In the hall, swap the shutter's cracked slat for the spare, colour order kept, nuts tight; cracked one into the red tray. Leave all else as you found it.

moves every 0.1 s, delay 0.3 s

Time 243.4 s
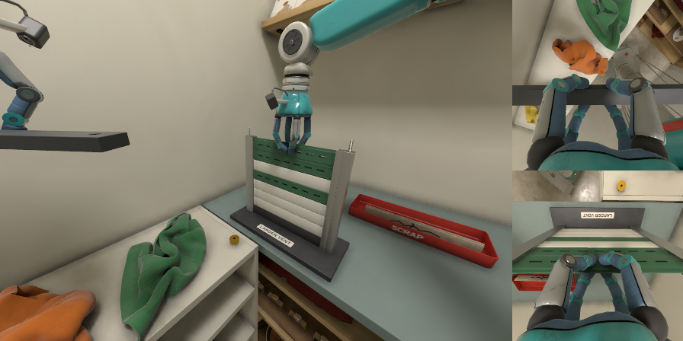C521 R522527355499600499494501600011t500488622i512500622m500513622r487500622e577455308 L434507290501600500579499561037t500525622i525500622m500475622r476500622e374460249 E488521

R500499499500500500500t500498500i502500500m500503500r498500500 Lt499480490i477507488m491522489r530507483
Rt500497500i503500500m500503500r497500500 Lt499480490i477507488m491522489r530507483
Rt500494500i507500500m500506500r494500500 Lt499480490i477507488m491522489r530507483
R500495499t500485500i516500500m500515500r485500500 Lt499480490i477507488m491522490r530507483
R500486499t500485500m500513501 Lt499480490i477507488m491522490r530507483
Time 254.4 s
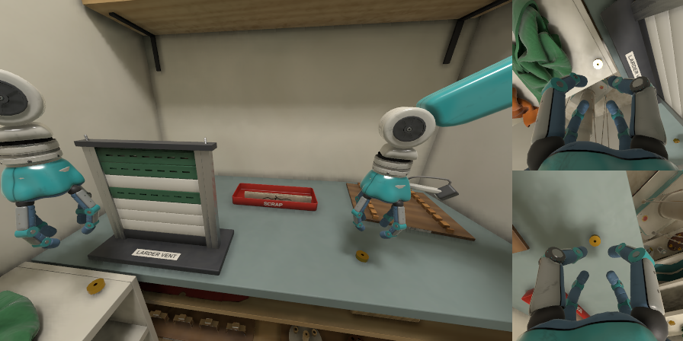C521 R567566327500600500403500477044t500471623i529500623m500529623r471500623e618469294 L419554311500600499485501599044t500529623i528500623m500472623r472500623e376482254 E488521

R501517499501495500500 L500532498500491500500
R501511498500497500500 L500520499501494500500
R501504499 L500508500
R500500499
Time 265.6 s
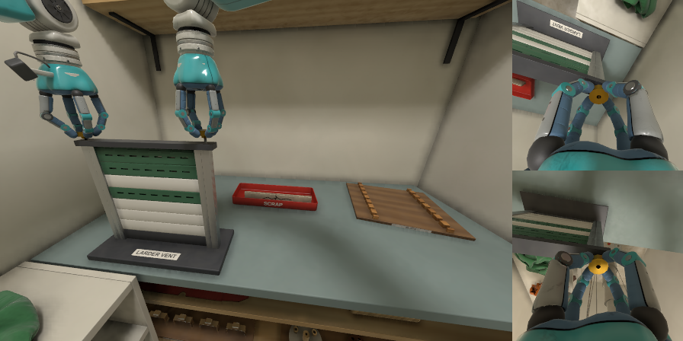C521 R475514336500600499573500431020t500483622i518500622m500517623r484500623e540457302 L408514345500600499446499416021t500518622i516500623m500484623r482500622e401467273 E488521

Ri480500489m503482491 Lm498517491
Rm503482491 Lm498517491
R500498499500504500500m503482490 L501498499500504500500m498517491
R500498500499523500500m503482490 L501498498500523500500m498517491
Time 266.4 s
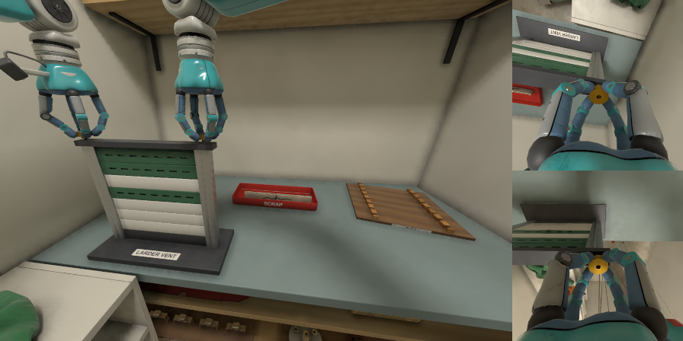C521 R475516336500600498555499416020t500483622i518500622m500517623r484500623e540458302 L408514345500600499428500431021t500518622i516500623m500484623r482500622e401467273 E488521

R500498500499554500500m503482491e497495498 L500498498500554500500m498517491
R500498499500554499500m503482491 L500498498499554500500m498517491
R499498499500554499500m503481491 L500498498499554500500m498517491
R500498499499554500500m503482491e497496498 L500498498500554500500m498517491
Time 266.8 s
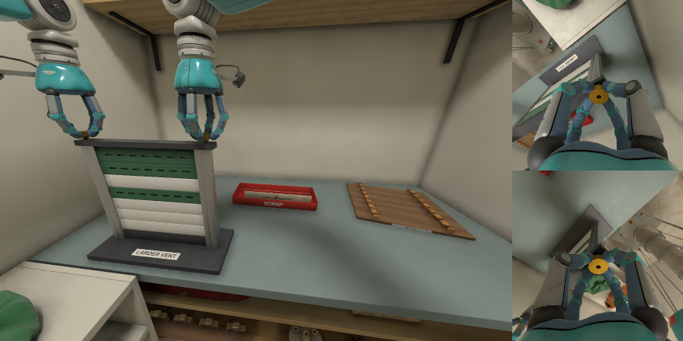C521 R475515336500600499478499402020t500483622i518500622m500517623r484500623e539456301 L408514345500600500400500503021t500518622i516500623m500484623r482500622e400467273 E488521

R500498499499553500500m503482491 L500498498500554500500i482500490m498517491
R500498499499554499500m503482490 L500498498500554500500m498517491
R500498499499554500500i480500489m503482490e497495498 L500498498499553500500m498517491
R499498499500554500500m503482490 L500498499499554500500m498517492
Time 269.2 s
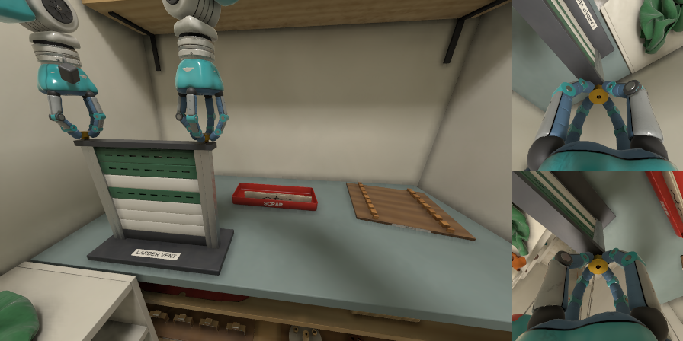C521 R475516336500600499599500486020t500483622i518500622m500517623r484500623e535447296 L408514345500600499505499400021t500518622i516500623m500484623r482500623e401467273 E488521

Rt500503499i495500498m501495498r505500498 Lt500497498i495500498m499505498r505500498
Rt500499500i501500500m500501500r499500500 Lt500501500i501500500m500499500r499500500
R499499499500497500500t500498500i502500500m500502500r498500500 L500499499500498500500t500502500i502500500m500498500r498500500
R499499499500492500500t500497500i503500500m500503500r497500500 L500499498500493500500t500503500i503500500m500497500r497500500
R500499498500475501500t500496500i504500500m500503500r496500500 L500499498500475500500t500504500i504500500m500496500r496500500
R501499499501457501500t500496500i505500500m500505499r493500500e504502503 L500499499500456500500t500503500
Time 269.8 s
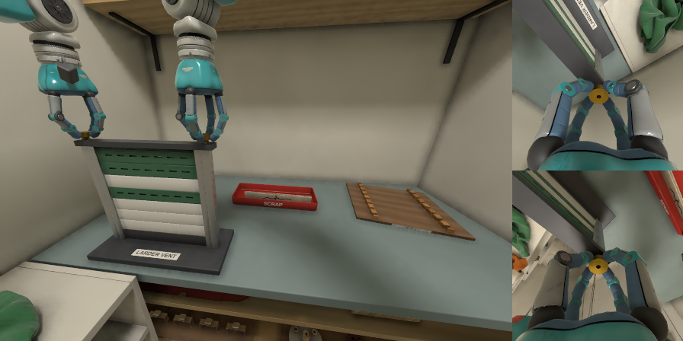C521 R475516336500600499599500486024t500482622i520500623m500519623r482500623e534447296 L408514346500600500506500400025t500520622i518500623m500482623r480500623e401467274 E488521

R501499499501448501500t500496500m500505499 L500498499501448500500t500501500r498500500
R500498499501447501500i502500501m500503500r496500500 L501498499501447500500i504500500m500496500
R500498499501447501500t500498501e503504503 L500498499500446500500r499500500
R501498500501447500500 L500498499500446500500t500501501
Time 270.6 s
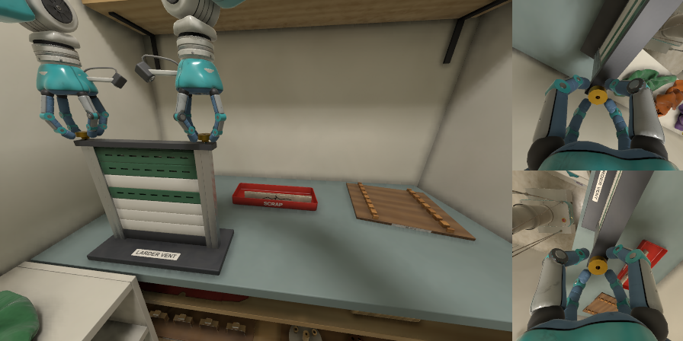C521 R475516336500600499544501590037t500475623i525500624m500525623r475500623e537450298 L408514345500600499597500476035t500524623i524500623m500476623r476500623e401467274 E488521

R500498499501447500500 L500498499501446500500
R500499499501447500500e501505502 L500498499501445500500
R500499499501447501500 L500498499500446500500
R500498499501447501500 L500499498500447500500
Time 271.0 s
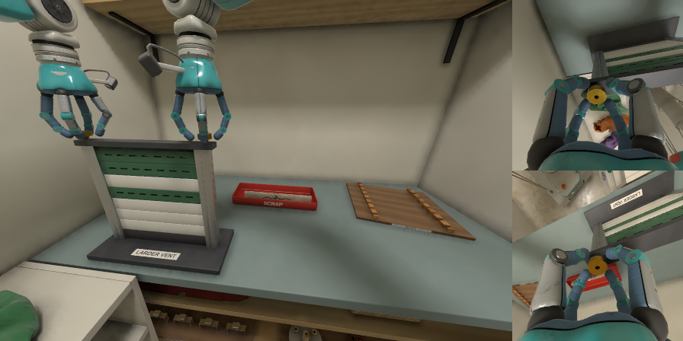C521 R475515336500600499464501593037t500475623i525500624m500525623r475500623e538452300 L408514345500600499584500554036t500524623i524500623m500476623r476500623e401467273 E488521

R501498499501447500500e500504501 L501499498501446501500
R501498499501447500500 L500498499501446501500
R500498499501447500500 L500497499501446500500
R500498499501446501500e501504502 L500498499500446500500
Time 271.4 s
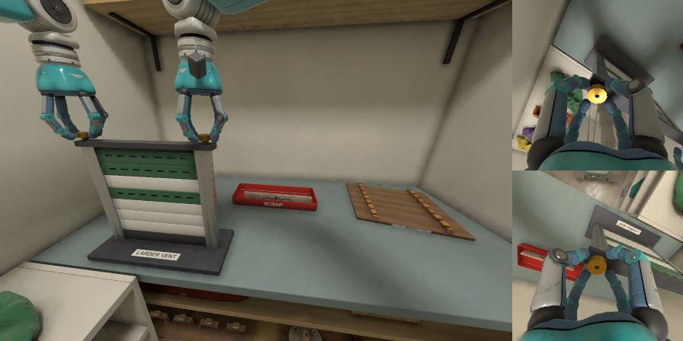C521 R475516336499600499408500539037t500475623i525500624m500525623r475500623e539455301 L408514345500600499518501598036t500524623i524500623m500476623r476500623e400467273 E488521

R500499499500446501500 L500499499500446500500
R501499499501447500500 L500498499501446500500
R501499499501446500500e501502500 L500498498501446500500
R500498499501446501500 L500498498500446500500
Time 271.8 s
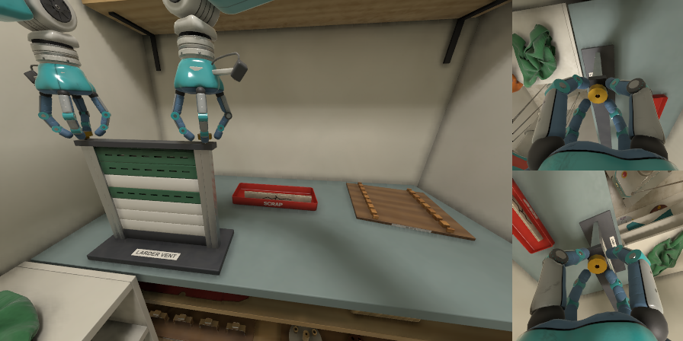C521 R475515336499600499408499461037t500475623i525500624m500525623r475500623e540456301 L408514345500600499441501581036t500524623i524500623m500476623r476500623e400467273 E488521

R500498499501447501500 L500499499500446500500
R501499499501447500500 L501498499501446500500
R500498499501447500500e499503500 L501498499501446500500
R500498498501446501500t500505500i495500500m500495500r504500500 L500498499500446500500t500495500i496500500m500504500r504500500
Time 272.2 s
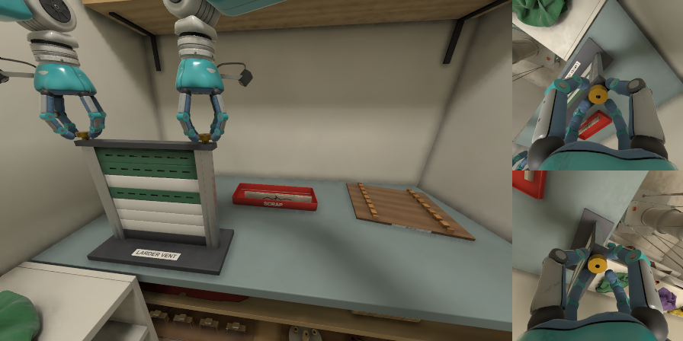C521 R475516336500600499474499403037t500475623i525500624m500525623r475500623e540459302 L408514345500600499400500502036t500524623i524500623m500476623r476500623e400467273 E488521

R500498499501447501500i494500500r505500500e502500500 L500498499500446500500i495500500m500505500r505500500
R501499500500454500500t500506500i494500500m500495500r505500500 L501498499500453500500t500494500i495500500m500505500
R500499499500491500500t500506500i494500500m500494500r505500500 L500499499500491500500t500494500i495500500m500505500r505500500
R500499498500531500500t500505500i494500500m500494500r505500500 L499499498500531500500t500498500i495500500m500505500r505500500
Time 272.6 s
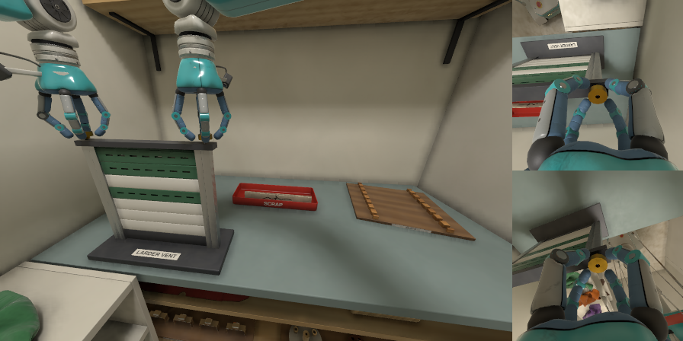C521 R475515335500600499543499410033t500477623i523500624m500524623r477500623e541460303 L408514345500600499423500436032t500522623i523500623m500477623r477500623e400466273 E488521

R501498499500550500500t500501500i498500500m500494500r505500500 L500499498500550500500t500500499i495500500m500506500r505500500
R500499499499554499500t500502499i497500498m500498499r502500499e498495497 L501498499500553500500m500501500r500500499
R500499498499554499500t500508497i490500495m500491496r509500496 L501498499500554500500t500493497i492500496m500509496r508500496
R500499498499554499500t500513494i482500491m500484492r516500492 L500499499500554500500t500487495i485500492m500516492r516500492
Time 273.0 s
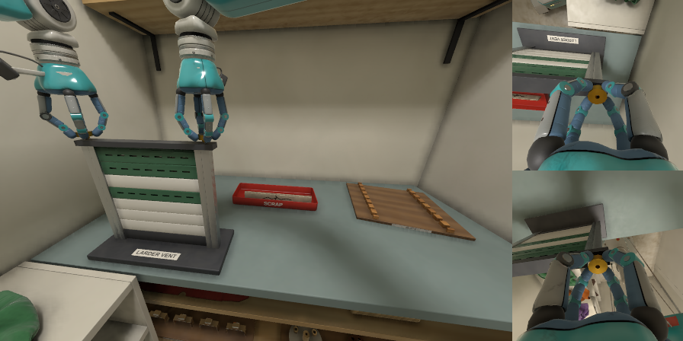C521 R475515336500600499539499408023t500482624i518500624m500519624r481500624e541460303 L408514345500600499420500440024t500518624i518500624m500481624r481500624e400466273 E488521

R500498499499553500500t500516492i478500488m500479489r520500489 L500499499500554500500t500486494i483500490m500518490r519500491
R500498498500554500500m500480489e498495500 L501498499500554500500t500489495i486500492m500515492r515500493
R500498498500554499500 L501498499499554500500i487500493
R500498498499554499500 L501498499499554500500m500514493
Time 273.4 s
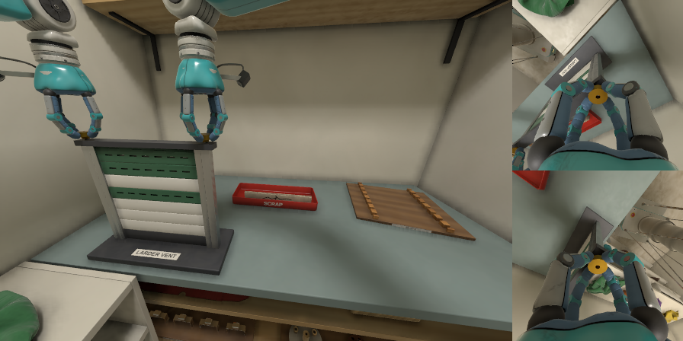C521 R475515336500600499451499413021t500483624i517500623m500517623r483500623e540458302 L408514345500600500403500526021t500517623i516500623m500482623r482500623e400466273 E488521

R500498498499554500500e497496499 L501498498500554500500
R500498498499554500500 L501498498500554500500t500488494i484500492m500516492r516500492
R500498498499554500500 L501498498500554500500t500486493i483500490m500518490r518500491
R500498498499553499500e497495497 L501498498499554500500t500485493i481500490m500520490r520500490
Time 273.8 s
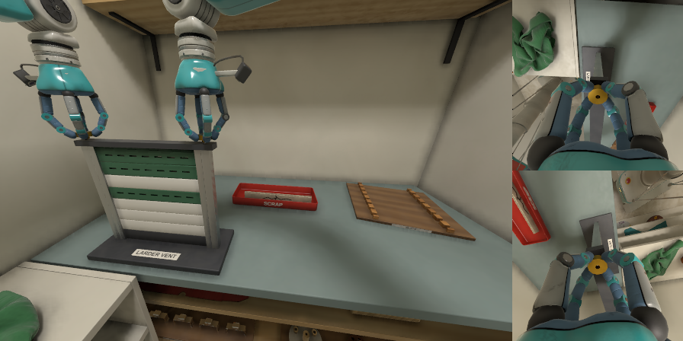C521 R475516336500600499406500466020t500483623i517500623m500517623r483500623e540457301 L408514345500600499444501583021t500517623i517500623m500483623r482500623e400466273 E488521

R500498498500554499500 L501498498499554500500m500520489r519500490
R500498498500553499500 L501498498499553500500
R500498498499554500500 L501498498499554499500
R500498498499554500500e497495498 L501498497499554499500
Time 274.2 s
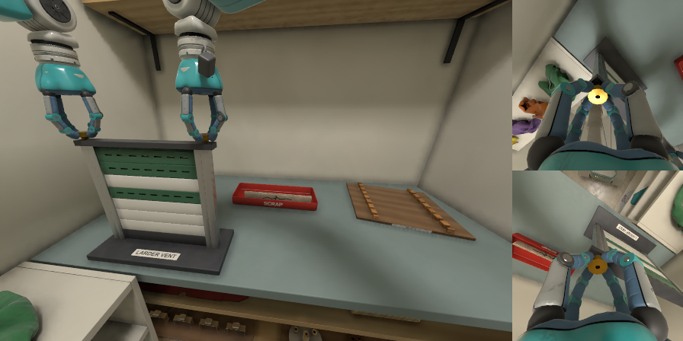C521 R475516336500600499411501545020t500483623i517500623m500517623r483500623e539455301 L408514345500600499521501598021t500517623i517500623m500483623r483500623e400467273 E488521

R500498498499553500500 L501498497500554500500
R499498498500554499500 L500498497500554500500
R499498498499554499500e497495495 L500498497499554500500
R500498498499553500500 L500498497499553500500
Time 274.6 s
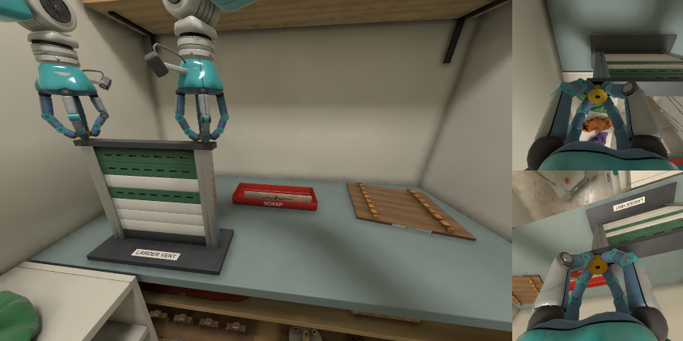C521 R475516336500600499471501596020t500483623i517500623m500517623r483500623e539453300 L408514345500600499585500552021t500516623i517500623m500483623r483500623e400467273 E488521

R499498498500554500500 L500498498500554500500
R499498498500554500500e496493496 L500498498500554500500
R499498498499553500500i480499489r519499489 L500498498499553500500t500487493i484499491m500517491r516499492
R499498498499553499500 L500498498499553500500t500489494i487499493m500514493r513499494
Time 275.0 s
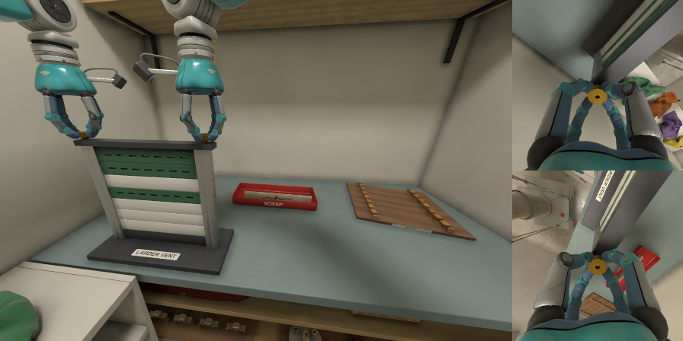C521 R475516336500600499558501581020t500483623i517500623m500517623r483500623e537450298 L408514345500600500593500464021t500516623i517500623m500483623r483500623e400467273 E488521

R499498498499554499500 L500498498500554500500i487499493r513499494
R499498498499550500500e496495496 L500498498500551500500i487499494r514499494
R499498498500531500500 L500498498500531500500t500489495i487499494r514499494
R499498497500511500500 L500498498500511500500i487499494r514499494
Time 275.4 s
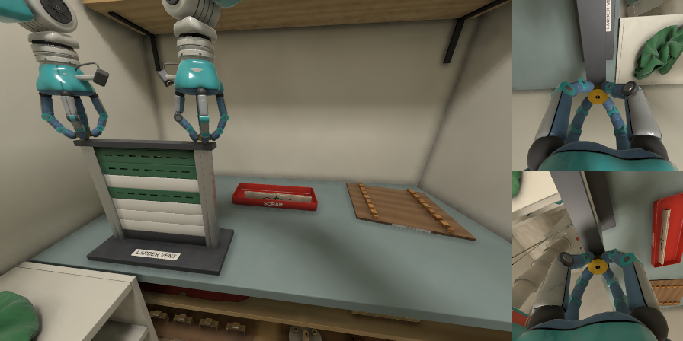C521 R475516336500600499597500524020t500484623i517500623m500517623r483500623e536448297 L408514345500600499548499412021t500516623i516500623m500482623r482500623e400467273 E488521

Li487499494r514499494
Li487499494r514499494
Li487499494r514499494
Ri480499489m500480489r519499490 Li487498494r514498493
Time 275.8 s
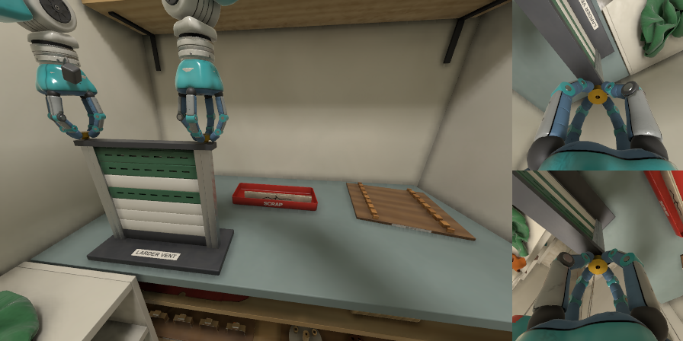C521 R475516336500600499599500486020t500484623i517500623m500517623r483500623e535447296 L408514345500600499511499401021t500516623i517500623m500482623r482500623e400467273 E488521

Li487498494r514498493
Li487498494r514498493
L500498497i487498494r514498493
Lt500488494i487498494r514498494
Li486498493m501516492r515498493
Lt500487493i484498492m501518491r516498492
R500498498500500500500 Lt500486493i483498492r518498491
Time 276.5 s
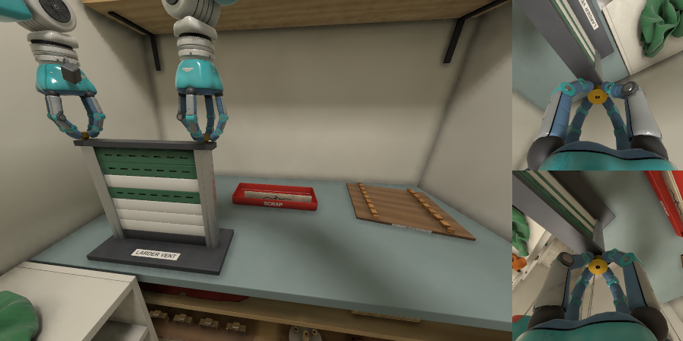C521 R475516336500600499599500486020t500484623i517500623m500517623r483500623e535447296 L408514345500600499512499401021t500516623i517500623m500482623r482500623e400467273 E488521

Li483498492r518498491
Li483498492r517498491
L500498498i483497491m501519490r517497491
R500498498500500500500 Li483497491r517497491
Rt500515492i480499490r519499490 Li483497491r517497491
Li483497491r517497491
Li483497491r517497491
Rt500511495i485499494m500485493r513499494 Lt500490495i488498494m500513494r512498494
Rt500503498i496500498m500495498r504500498 Lt500497499i496499499m500504499r504499499
R499498498500498501500t500499500i501500500m500501500r499500500 L500498498500499500500t500501500i501500500m500499500r499500500
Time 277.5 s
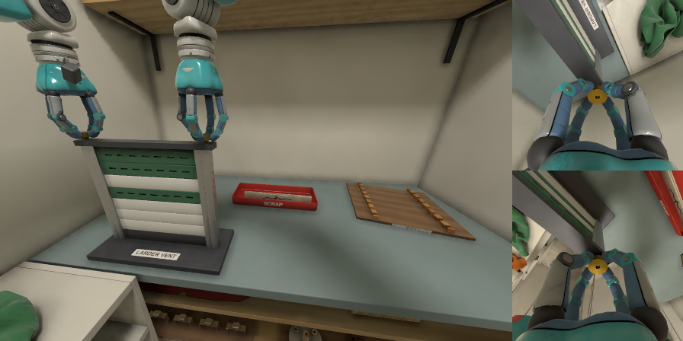C521 R475516336500600499599499486020t500484623i517500623m500517623r483500623e535447296 L408514345500600499512499401021t500516623i516500623m500482623r482500623e400467273 E488521

R499499498500497501500t500498500i502500500m500502500r498500500 L500498498500498500500t500502500i502500500m500498500r498500500
R500499498500492500500t500497500i503500500m500503500r497500500 L500498498500492500500t500503500i503500500m500497500r497500500
R500499498501474500500t500495500i504500500m500504500r496500500 L500498498500473500500t500505499i505500499m500496499r496500499
R500498499501456501500t500494500i506500499m500506500r495500500 L500498499501455500500t500506500i506500500m500495499r495500500
R501498499501448501500r495500500e503504504 L500498499501447501500t500505500
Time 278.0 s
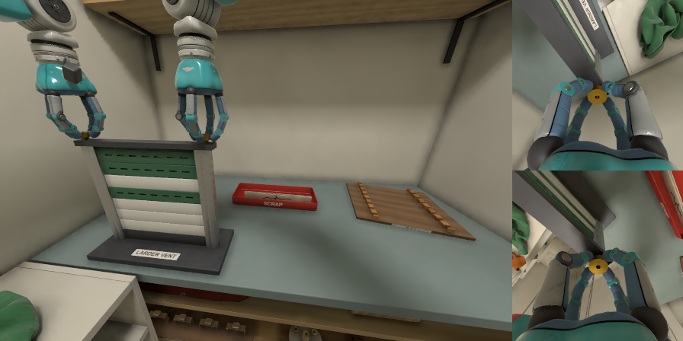C521 R475516336500600499599500490025t500482624i520500624m500520624r481500623e535447296 L408514345500600499515499401025t500518623i518500624m500479624r480500624e400467273 E488521

R501498500501447501500i503500499m500502499r497500500 L500499499500446500500i503500500m500498500r498500500
R500498499501447500500i501500500 L500498499501446500500
R501499500501447500500e502506503 L500498499501446500500
R501499499501447501500 L500498499500447500500
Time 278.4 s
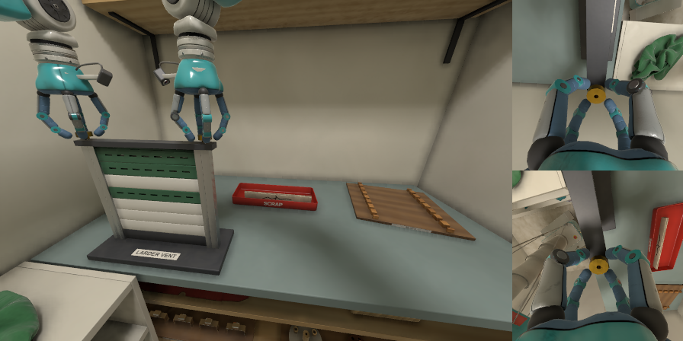C521 R475515335500600499580501560036t500475624i525500623m500525624r476500623e537449298 L408514345500600499579499439036t500524623i524500623m500475623r476500623e400467273 E488521

R501498499501447501500i499500500 L500499499500446500500
R501499499501446500500e501505502 L501498499501446501500
R500498499501447500500 L501498499501447501500
R499498499501447501500 L500498499501446500500
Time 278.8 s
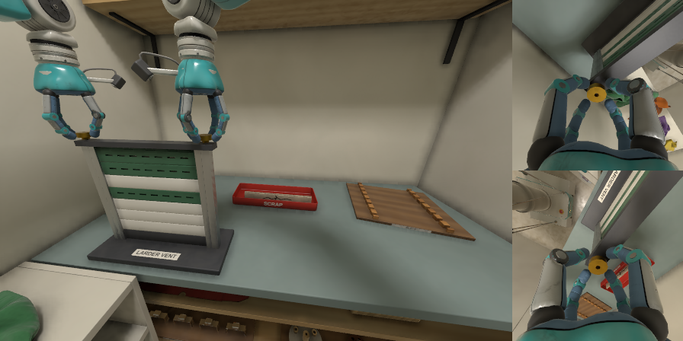C521 R475516336500600499512501599036t500475624i525500623m500525623r476500623e538452300 L408514345500600499599500516037t500524623i524500623m500475623r476500623e400467273 E488521

R500499499500447501500e501505502 L500498499501446500500
R501499499501447500500 L500498499500446500500
R500498499501447500500 L500499499500446500500
R500498499501446501500 L501499499501446500500
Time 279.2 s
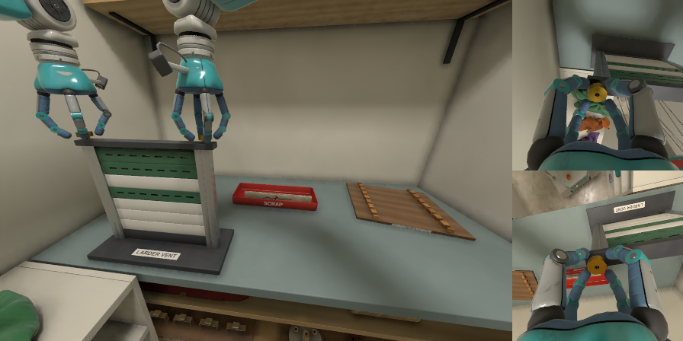C521 R475516336500600499437501577036t500475624i525500623m500525623r476500623e539454300 L408514345500600500557501582037t500524623i524500623m500475623r476500623e400466273 E488521

R501499499501446501500e502503502 L501498499501446500500
R501499499501447500500 L500498499501446500500
R500498499501447500500 L500498499500446500500
R500498499501447501500e500503502 L500498499500446500500
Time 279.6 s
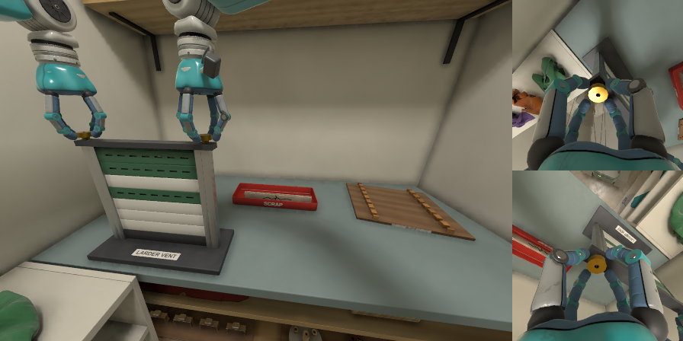C521 R475516336499600499402500518036t500475624i525500623m500525623r476500623e539456301 L408514345500600500489500599037t500524623i524500623m500475623r476500623e400466273 E488521

R501498499501447501500 L501498499500446500500
R501498499501447500500 L500498498501447500500
R500499499501447500500 L500499498501446501500
R500499499501447501500e500502501 L500499499500446500500
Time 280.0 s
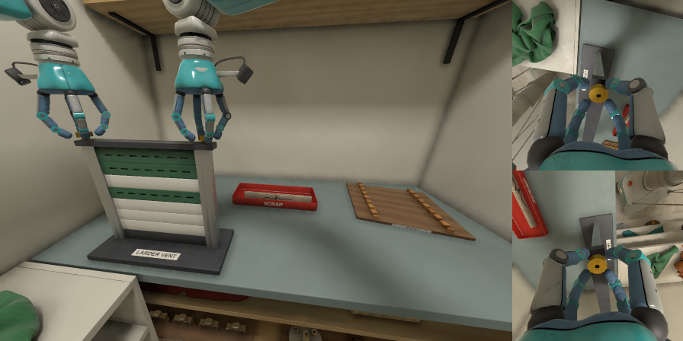C521 R475515336500600499419499441036t500475624i525500623m500525623r476500623e540457302 L408514345500600499420501560037t500524623i524500623m500475623r476500623e400466273 E488521

R500498499501447501500 L501498500500446500500
R501497499501447500500 L501498499500446500500
R500498499501446500500t500506500i495500500m500496501r505500500 L500498498501446500500t500495500i495500500m500505500r505500500
R500499499501446501500e501501501 L500499499501446500500
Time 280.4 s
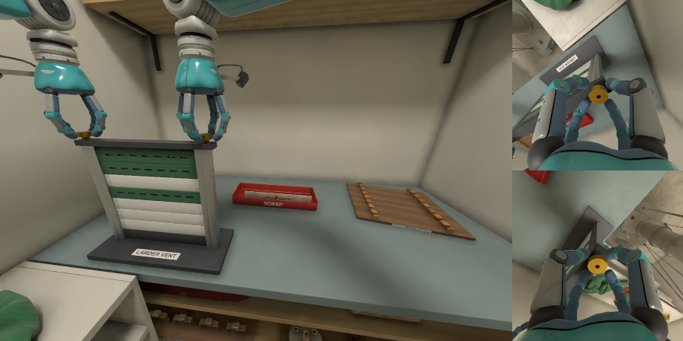C521 R475515336500600499495499400036t500475624i525500623m500525623r476500623e540458302 L408513345500600499404500474037t500524623i524500623m500475623r476500623e400465273 E488521

R500499499500457501500t500506500i495500500m500496500r505500500 L500499499500456500500m500505500
R501498499500496500500t500506500i495500500m500494500r505500500 L501498499500495500500t500495500i495500500m500505500r505500500
R501499498500534499500t500506500i495500500m500494500r505500500 L500498499500534500500t500495500i495500500m500505500r505500500
R500499499499551499500t500501499i495500500r505500500 L500499499500551500500i495500500m500506500r501500500
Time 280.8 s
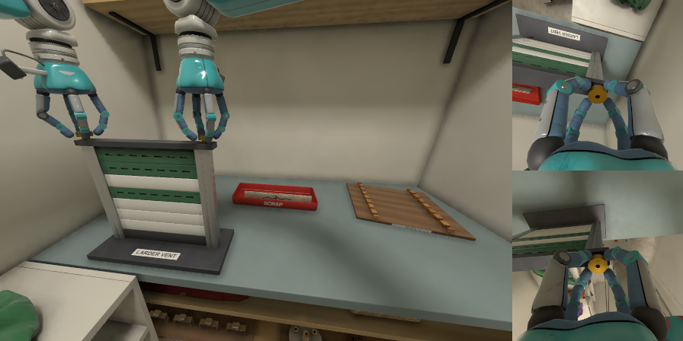C521 R475515336499600499565500424027t500481624i521500623m500521624r480500623e540460303 L408513345500600499448500415028t500520623i521500623m500479623r479500623e400465273 E488521

R501499499499554499500t500504498i497500499m500497499r503500499e499496498 L501499498499554500500t500499500i499500500m500502499r502500499
R501499498499554499500t500509496i489500495m500489495r510500495 L501499498499554500500t500495497i492500496m500510495r510500495
R500499499500554500500t500515493i483500490m500483490r517500490 L501499499500554500500t500489494i485500492m500517491r518500491
R500499498500554500500t500516491i480500488m500480488r520500488e501495499 L501499498500554500500t500486492i481500489m500521488r522500488
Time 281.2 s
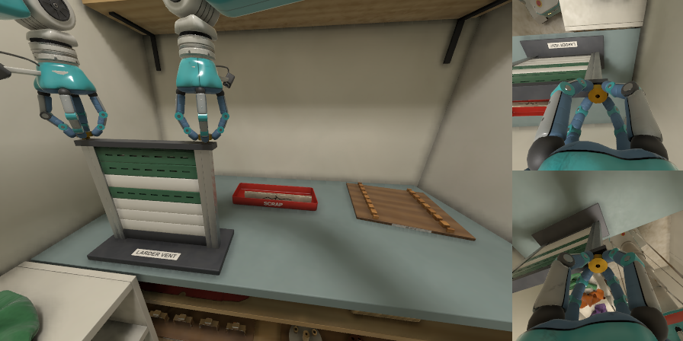C521 R475515336500600499517499401023t500482624i519500624m500519624r482500624e540460302 L408513345500600500412500453024t500517624i518500624m500481624r480500624e400465273 E488521

R500498498499554499500t500515492r519500490 L501498498500554500500i482500490m500520489r521500489
R500498498499554499500 L501498498499554500500m500519490
R500498498500554500500 L502498498499554500500
R500498498500553500500e500494498 L502498498500554500500
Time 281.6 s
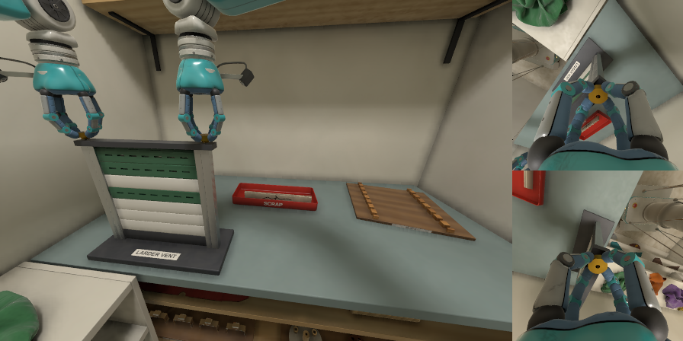C521 R475516336500600499432499426020t500484623i517500623m500517623r483500623e540457302 L407514345500600500409500541021t500517623i516500622m500482623r482500623e400466272 E488521

R500498498499553500500 L502498498500554499500
R500498498499554500500 L502498497499554499500
R500498498499554500500 L502498497499554500500
R500498498499554500500e496494498 L502498497500554500500
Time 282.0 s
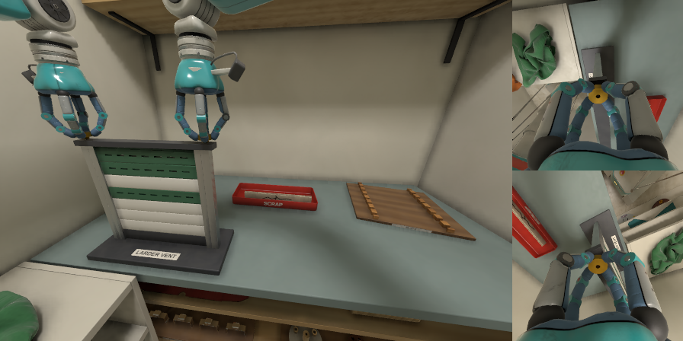C521 R475516336500600499400500498020t500483623i517500623m500517623r483500623e540455301 L408514345500600500467500594021t500517623i516500622m500483623r482500623e400466273 E488521

R499498498499554499500 L502498497500554500500
R499498498499553499500 L501498497499554500500r519501490
R500498498500553500500 L501498497499553500500
R500498498500554500500e499494498 L501498497499553500500
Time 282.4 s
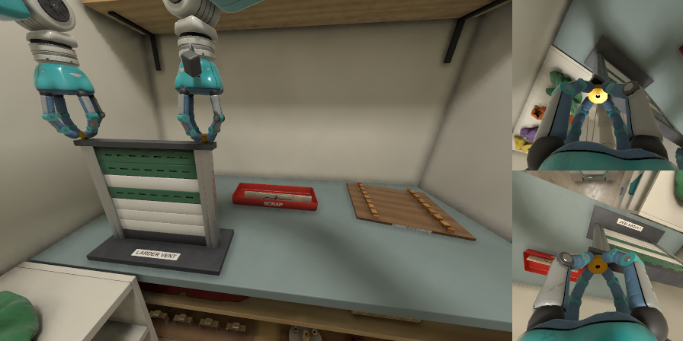C521 R475516336500600499430501572020t500483623i517500623m500517623r483500623e539454300 L408514345500600500546500589021t500517623i516500622m500483623r482500623e399466272 E488521

R499498498499554500500 L501498496499554500500
R499498498499553500500 L501498496499554500500
R500498498500553500500e496493497 L500498497499554500500
R499498498500553499500 L500498497499554500500
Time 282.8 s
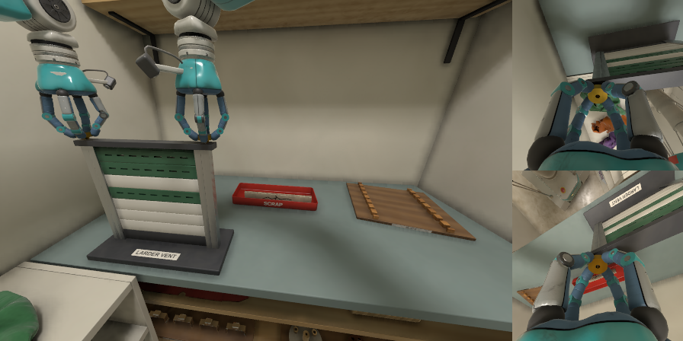C521 R475516336500600499494501600020t500483623i517500623m500517623r483500623e538452300 L408514345500600500592500538021t500517622i517500623m500483623r483500623e400466273 E488521

R499498498499554499500 L500498496500554500500
R500498498499554500500 L500498497500553500500
R500498498500554500500e496493497 L500498497499554500500
R499498498500554499500 L500498497499554500500
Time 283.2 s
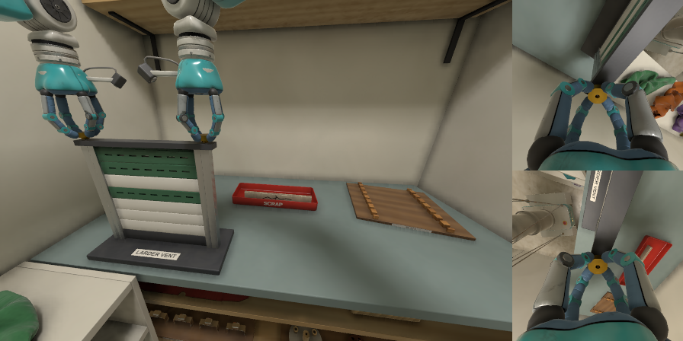C521 R475516336500600499567500574020t500484623i517500623m500517623r483500623e537450298 L408514345500600500591500459021t500516622i517500623m500482623r483500623e400466273 E488521

R499498498499549499500 L500498497499549500500
R500498498499529500500 L500498497500529500500
hold
hold
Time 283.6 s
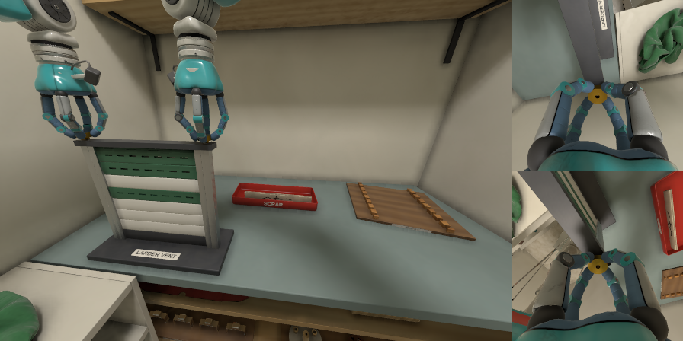C521 R475516336500600499600500494020t500484623i517500623m500517623r483500623e535448296 L408514345500600500527500404021t500516622i516500622m500482623r482500623e400467273 E488521

L500498498500500500500
hold
hold
hold
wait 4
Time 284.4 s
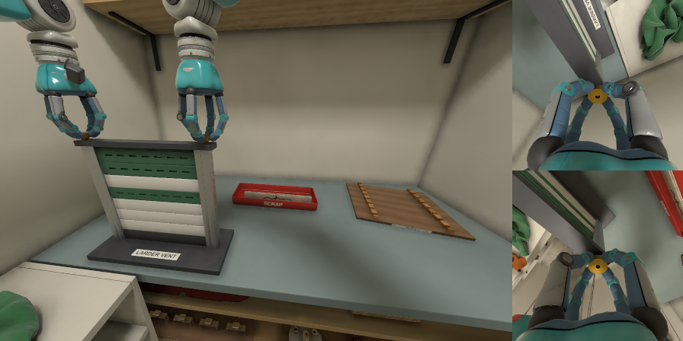C521 R475516336500600499599500486020t500484623i517500623m500517623r483500623e535448296 L408514345500600500518500402021t500516622i516500622m500482623r482500623e399467272 E488521

hold
Rt500510496i487499494m500487494r513499494 Lt500492496i488501494m500513494r513501494
Rt500502499i497500499m500497499r503500499 L500498498500499500500t500498499i497500499m500503499r503500499
R500498498501498500500t500499500i501500500m500501500r499500500 L500498498500497500500t500501500i501500500m500499500r499500500
R500499498501493500500t500498500i502500500m500502500r498500500 L500498498500493500500t500502500i502500500m500498500r498500500
R500499498500475500500t500497500i503500500m500503500r497500500 L500498498500475500500t500504500i503500500m500497500r497500500
R500499499500457501500t500494500i505500500m500505500r495500500 L500498498500457500500t500505500i505500500m500496500r495500500
R500498499501449501500t500494500i506500500m500506500r494500500e503504503 L500498499500448500500t500505500i506500500m500496499
R501498499501447501500 L500498499500447500500
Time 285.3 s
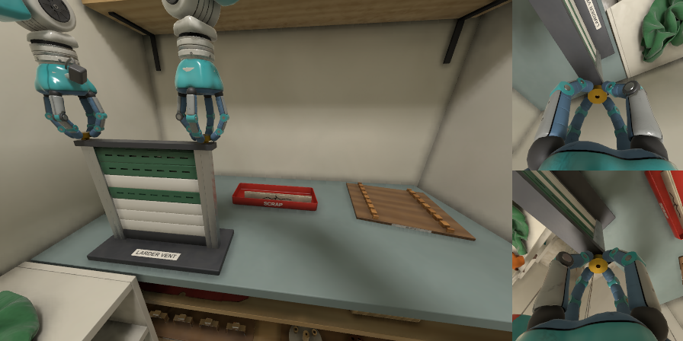C521 R475516336500600499600500491024t500482624i520500623m500520623r482500623e535447297 L408514345500600500523500403025t500518623i518500623m500480624r480500623e399467273 E488521

R501498499501447501500i502500500m500502500 L500498499501447501500t500502501
R501499500501446501500e501504503 L500498499501446501500t500502501
R501499500501446500500i499500500m500499500 L500498499501447500500
R500498499501446500500 L500499499501447500500
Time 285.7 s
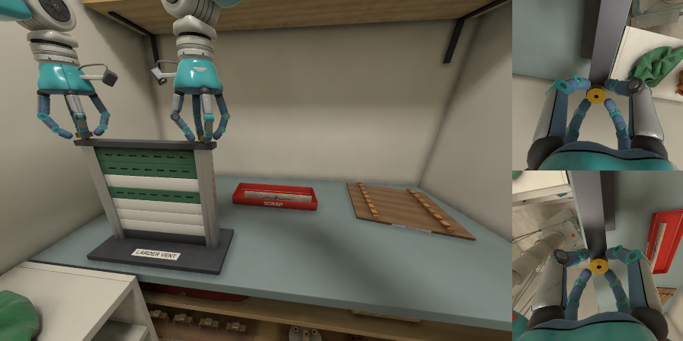C521 R475515335500600499581501558035t500476624i525500623m500525623r477500623e537450298 L408514345500600499581499441034t500523622i523500623m500476623r476500623e400466273 E488521

R500499499501447501500 L500499499500447500500
R500499500501447501500 L501498499500446500500
R501499499501447501500e500504503 L501498499501446500500
R500498498501446501500 L500498499501446500500
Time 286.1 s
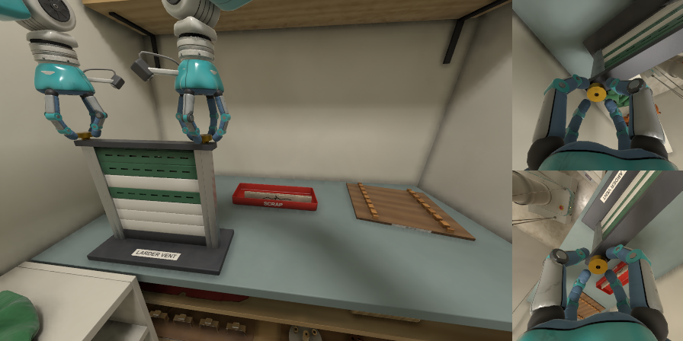C521 R475516336500600499514501599036t500475624i525500623m500525623r475500623e538452300 L408514345500600500598500517036t500525623i525500623m500475623r475500623e400466273 E488521

R500498498501446500500 L499498498501447500500
R501499499501447500500e500504501 L501498499500448500500
R501499500501447501500 L501499499500447500500
R500498499501447501500 L501499499501446500500
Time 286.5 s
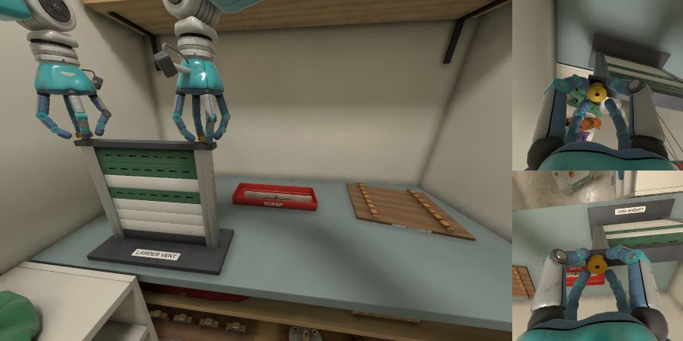C521 R475516336500600499430500571036t500475624i525500623m500525623r475500623e539455301 L408514345500600500546500589037t500525623i525500623m500475623r475500623e400466273 E488521

R500498499501447500500e500504501 L500498499501447500500
R500498499501446500500 L500498499500447500500
R500499499501446500500 L500499499500446500500
R501499499500447501500e500503501 L500499499500446500500
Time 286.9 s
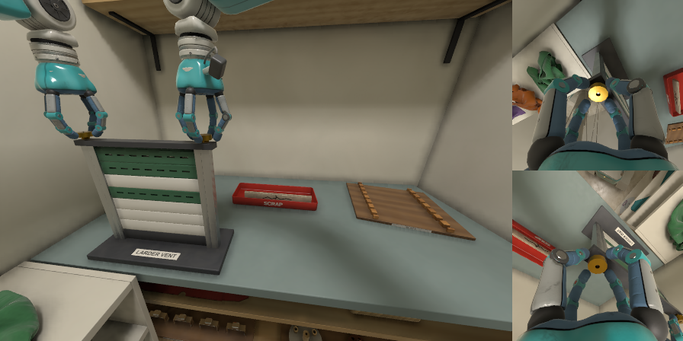C521 R475516336499600499400500510036t500475624i525500623m500524623r475500623e540456302 L408513345500600500478500598037t500525623i525500623m500475623r475500623e399466273 E488521

R501499499500447501500 L500498499500447500500
R500498499501446501500 L500497498500447501500
R500499499501446500500 L501498498501447501500
R500498499501447501500e500501500 L501499499501446500500
